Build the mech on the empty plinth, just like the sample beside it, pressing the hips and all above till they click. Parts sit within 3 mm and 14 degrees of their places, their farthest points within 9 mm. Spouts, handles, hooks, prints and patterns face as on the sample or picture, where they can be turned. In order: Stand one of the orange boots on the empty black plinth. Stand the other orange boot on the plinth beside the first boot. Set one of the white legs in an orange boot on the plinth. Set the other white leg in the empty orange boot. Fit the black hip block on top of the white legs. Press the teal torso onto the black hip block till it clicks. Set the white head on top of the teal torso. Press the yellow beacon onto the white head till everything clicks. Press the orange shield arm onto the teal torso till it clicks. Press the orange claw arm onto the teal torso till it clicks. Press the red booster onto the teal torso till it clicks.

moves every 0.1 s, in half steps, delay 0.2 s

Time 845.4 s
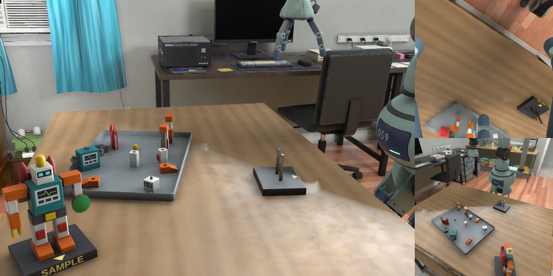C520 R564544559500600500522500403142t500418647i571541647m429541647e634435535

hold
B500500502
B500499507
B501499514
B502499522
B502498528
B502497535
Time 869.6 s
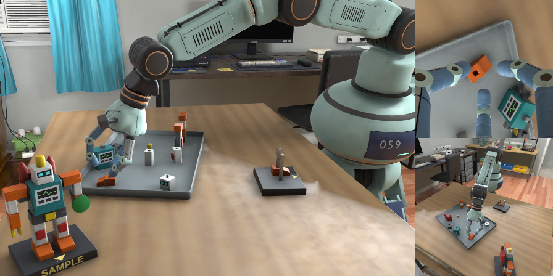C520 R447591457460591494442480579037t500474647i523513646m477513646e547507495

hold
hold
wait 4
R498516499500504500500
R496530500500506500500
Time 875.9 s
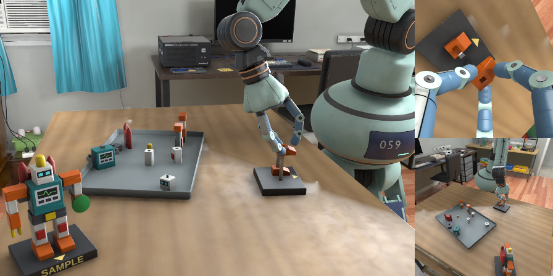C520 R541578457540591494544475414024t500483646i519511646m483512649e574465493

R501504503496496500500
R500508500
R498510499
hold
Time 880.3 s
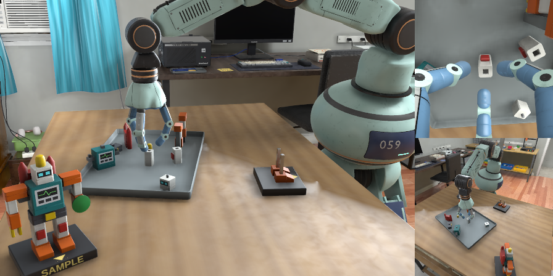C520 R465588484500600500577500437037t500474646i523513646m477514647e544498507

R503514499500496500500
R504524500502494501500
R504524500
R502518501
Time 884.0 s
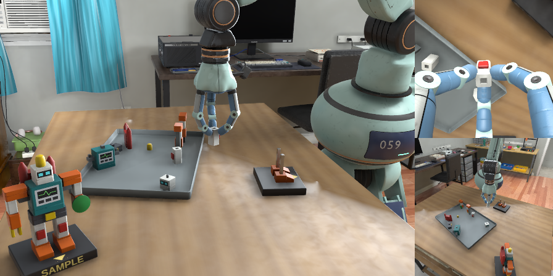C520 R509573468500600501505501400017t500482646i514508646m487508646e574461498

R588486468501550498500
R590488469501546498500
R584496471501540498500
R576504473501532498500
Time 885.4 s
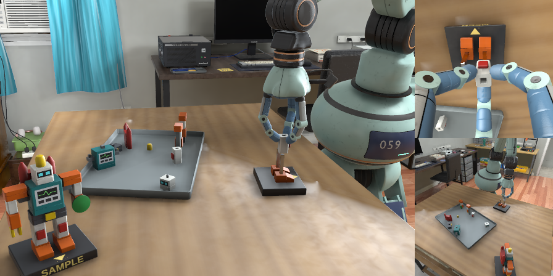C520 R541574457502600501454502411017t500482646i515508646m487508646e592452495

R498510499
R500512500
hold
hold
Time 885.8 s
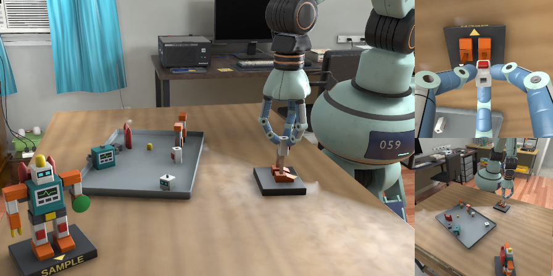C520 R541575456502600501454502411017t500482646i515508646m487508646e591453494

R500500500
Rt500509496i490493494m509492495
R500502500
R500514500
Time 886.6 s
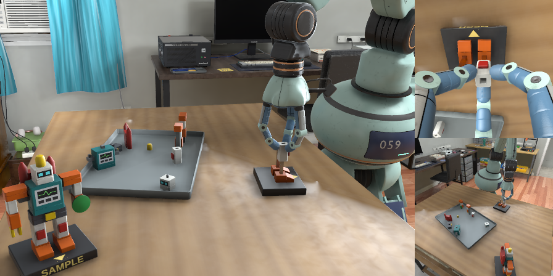C520 R541580456502600501454502411017t500482646i514508645m487507646e589456492

R500522500
R502512501
hold
hold
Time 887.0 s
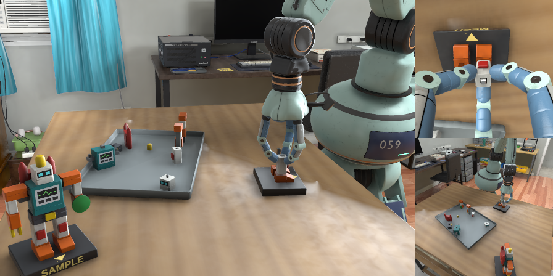C520 R541586456502600501454502411017t500482646i514508645m487507646e587458490

Rt500507497i493494496m507495496
Rt500502499i498498499m502498499
Rt500499500i501501500m499500500
Rt500497500i503502500m497501500
Rt500495500i504502500m496502500
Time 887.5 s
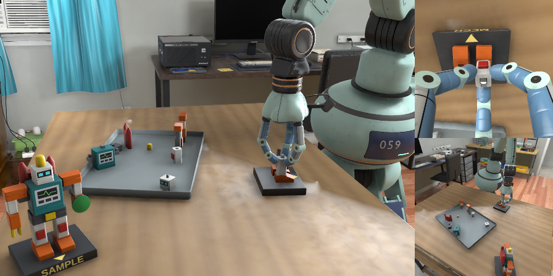C520 R542586456502600501454502411020t500481646i516509646m486508646e587458490

Rt500489500i509505500m489506500
Rt500493500
Rm493504500
R498496499
R497482501
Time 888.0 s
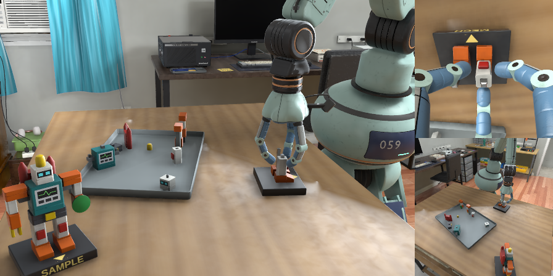C520 R542586456502600501454502411038t500472646i523513646m477513646e587458490

R494466503500504500500t500500501i500500501
R480454512502522501500
R461454522502542501500
R443468528502558501500
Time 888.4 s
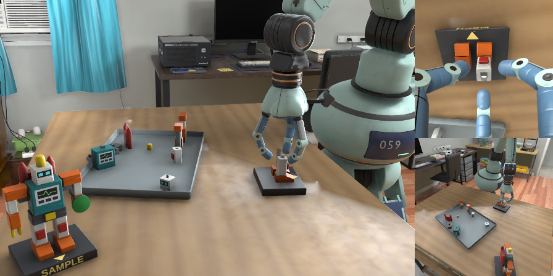C520 R541581457502600501451502413041t500472646i525514646m475514646e588456492

R437486532502568501500
R437496532502576501500
R440502531501576503500
R442506530501578503500
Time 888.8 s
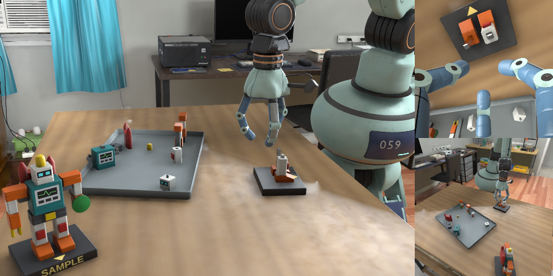C520 R528575463502600501417502444041t500472647i525514647m475514646e583456496

R445510529502578501500
R445512529502580501500
R446512527501580503500
R445514529501582503500
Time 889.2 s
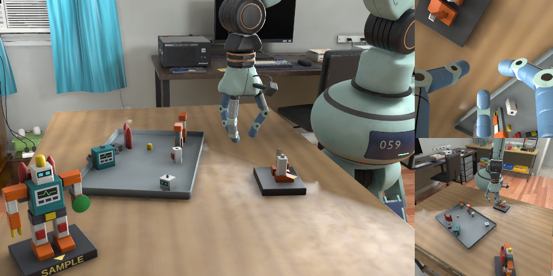C520 R516577470502600501400502500041t500472647i525514647m475514646e575460498

R445514529501580503500
R443514528501580503500
R443516528499578502500
R441518532500576500500
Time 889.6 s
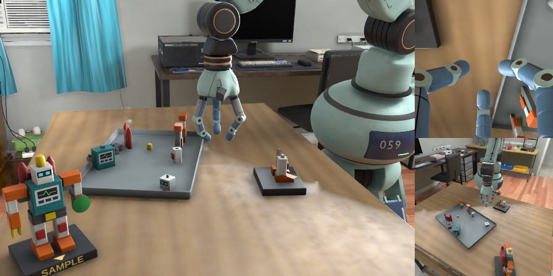C520 R504580476501600501418501558041t500472647i525514647m475514646e567466501

R439518533502572501500
R439520533501564503500
R442522530499552502500
R455522523499534502500
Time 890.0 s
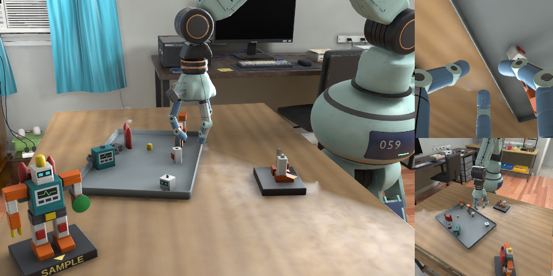C520 R491583483501600500461500592041t500472647i525514647m475514646e558474504

R472520514502516501500
R487510507502506501500
hold
R500500500499500502500
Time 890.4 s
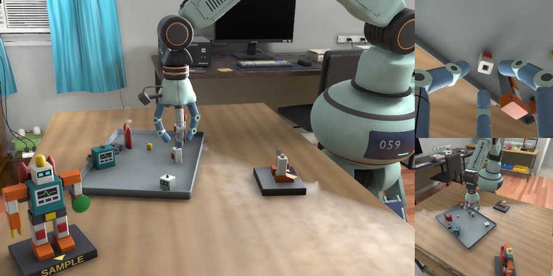C520 R482588488501600500483500599041t500472647i525514647m475514646e553480506

hold
hold
R499514497t500506500i495497500m504498500
R497526496
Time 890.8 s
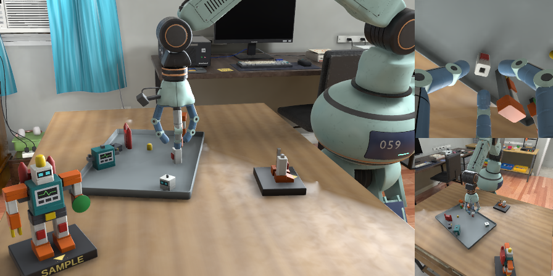C520 R482588488500600500483500599041t500472647i525514647m475514646e553480506

R498528499t500506500i495497500
R500520500t500506499i495497499m504498500
R500510500t500506500i495497500m504498501
Rt500505500i495498500m504498500
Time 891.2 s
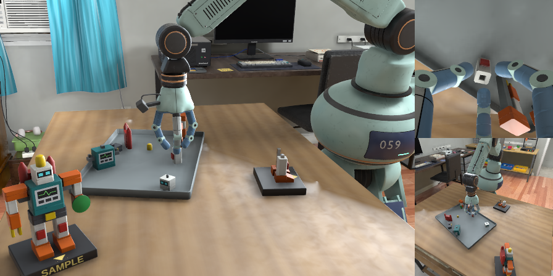C520 R482593487501600500483500599030t500478647i520511647m479512646e552483506

Rt500505500i496498500m504498500
Rt500505500i495497500m505497500
Rt500505500i498498500m502499500
Rt500503498i495497497m505497497
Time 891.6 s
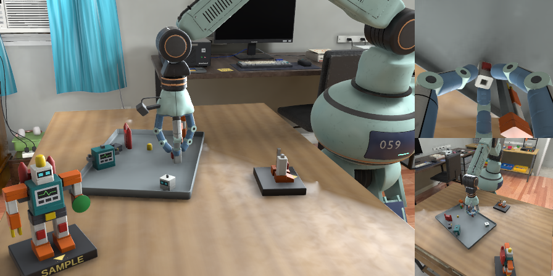C520 R482593487500600500483500599020t500484647i515509647m482510647e552483506

Rt500506496i490495494m509495494
Rt500509494i486492492m513492492
Ri488493493m513493494
hold
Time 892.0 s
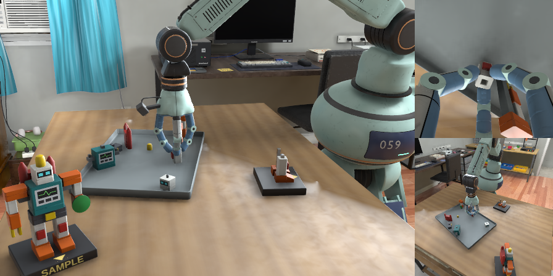C520 R482593487500600500483500599017t500486646i514508646m483509646e552483506

Rt500508496
R501498498m512494494
R505486498
R511470497500496500500
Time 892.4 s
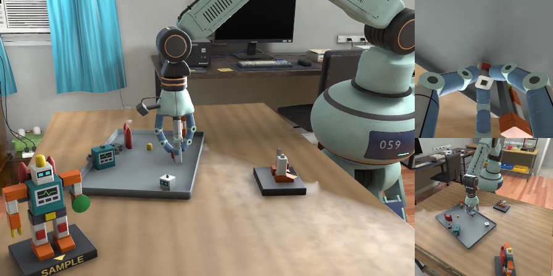C520 R482593487500600500483500599016t500486646i514508646m484509646e552483506

R528462490500478500500
R544462483498456499500
R553466479498438499500
R554472480499428497500
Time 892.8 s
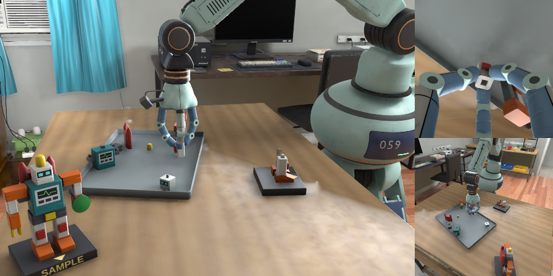C520 R486587486500600500472500596016t500486646i514508646m484509646e557475505

R554478481499422497500
R551480482498422499500
R551480482498420499500
R549482481498420499500
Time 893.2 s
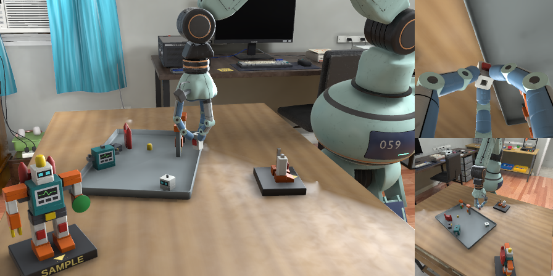C520 R498582481501600499426501567016t500486646i514508646m484509646e565467503

R546486482498418499500m513495494
R548486483498416499500
R548486483498418499500
R548486483498418499500
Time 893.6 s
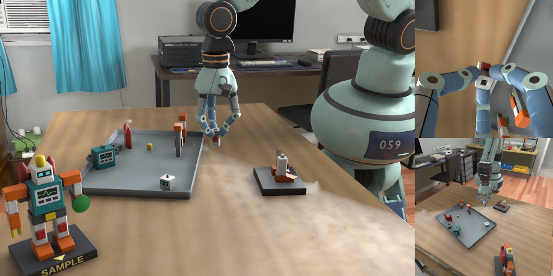C520 R508578478502600499401502512016t500486646i514508646m484509646e572461502

R546486482498418499500
R546486482496420498500
R551486482496420498500
R551488482497420501500i487494493
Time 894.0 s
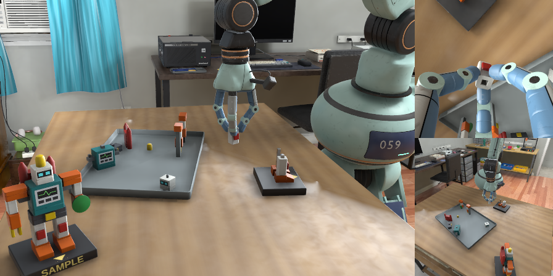C520 R519575474502600499412501452016t500486646i514508646m484509646e580456501

R556488481497420501500
R559490480497424501500
R557494479497434501500
R554500481498446499500
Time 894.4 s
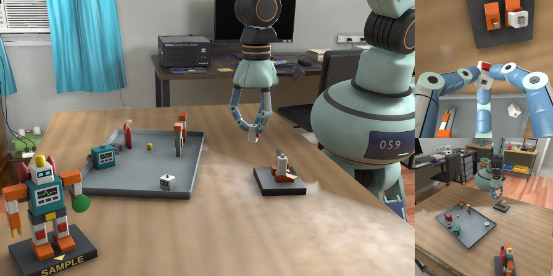C520 R531572469502600498455500411016t500486646i514508646m484509646e588451500

R540510485498464499500
R524516490498484499500
R512512495
hold
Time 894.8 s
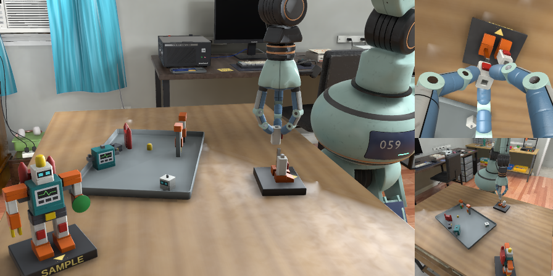C520 R541573466503600498488498401016t500486646i514508646m484509646e592450499

R500500500500500500500
hold
hold
R499502502
hold
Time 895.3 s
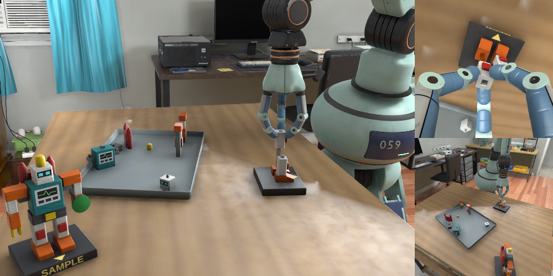C520 R542574465503600498489498401016t500486646i514508646m484509646e592450499

R500506500499502502500
R500510500
R500512500
hold
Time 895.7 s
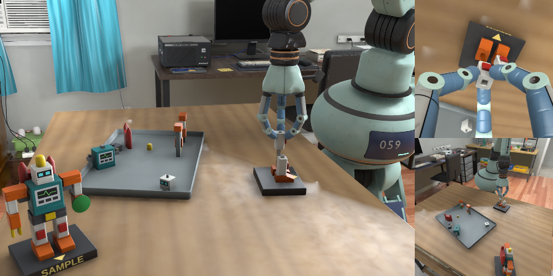C520 R541575465502600497488498401016t500486646i514508646m484509646e592450499

hold
hold
R502514501t500508497i486495493
R500528500
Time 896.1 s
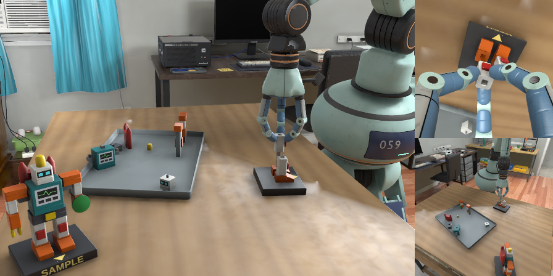C520 R541576465502600497488497401016t500486646i514508646m484509646e591450498

R500536500
R500538500
R500532500
R500522500
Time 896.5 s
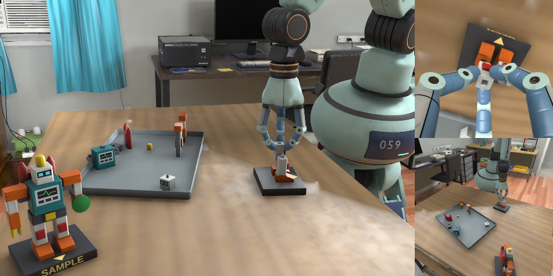C520 R541583465502600497488498401016t500486646i514508646m484509646e588454496

R500510500
hold
R500500500
hold
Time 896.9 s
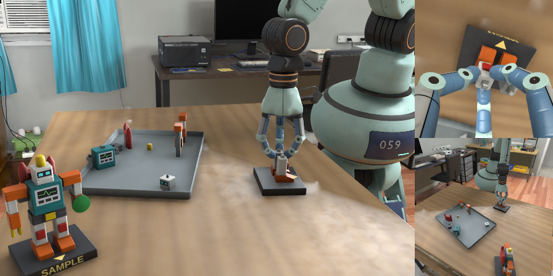C520 R541586465502600497488497401017t500486646i514509646m483510646e587455494

Rt500505497i490496495m510496495
Rt500502499i497498499m504499499
Rt500499500i501501500m499500500
Rt500497500i503502500m497501500
Rt500495500i504503500m496502500
Rt500488500i508505500m492505500
Rt500490500i506503500m494504500
Rm498502500
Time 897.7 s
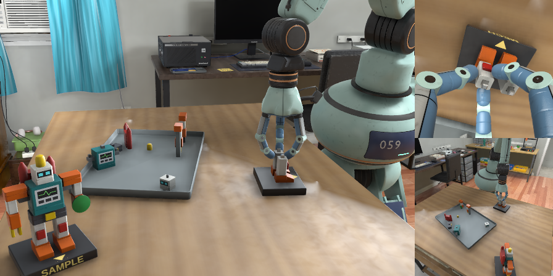C520 R541586465502600497488497401027t500480646i518511646m479511646e587455494

Rt500498500m501500500
hold
R500498500
R499482502
R494464503
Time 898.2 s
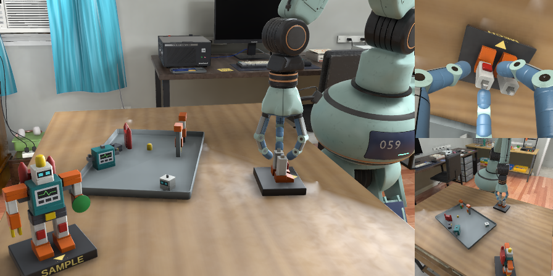C520 R541586465502600497488497401036t500474646i522513646m477513646e587455495

R472450510497508501500
R449442518496518500500
R428454527495526502500
R411468533494530503500
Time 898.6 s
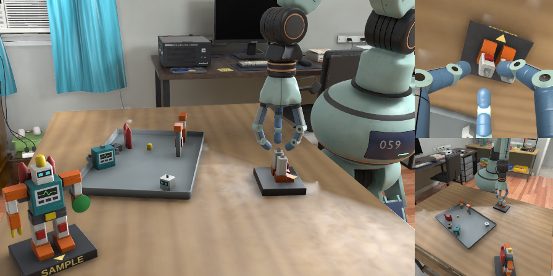C520 R537578467501600496484496401036t500474646i522513646m477513646e588451499

R405484537494534503500
R406494535494536503500
R409500532491538504500
R409502532489540503500
